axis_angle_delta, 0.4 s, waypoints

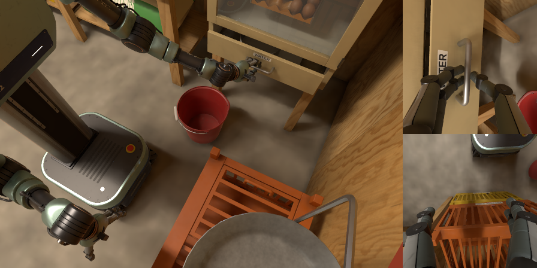R 432 -237 689, 0 0 -100, 0 100 0, 126, tips 0 -75 146, 12 74 147, -12 74 147. L 563 600 599, 34 77 -54, 0 -57 -82, 7, tips 0 8 146, 12 -18 147, -12 -13 150. Camera 736 -161 1587, -21 36 -91, 88 48 -2

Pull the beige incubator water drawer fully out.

right position: 0.0 0.0 0.0; rotation: 0.84 -0.54 0.08 0.1
left position: 0.0 -9.0 0.1; rotation: -0.02 -0.72 -0.69 0.1; gripper: 0.0; thumb: 0.0 -2.1 -1.3; index: 0.0 2.1 -0.8; middle: 0.0 2.7 -1.3
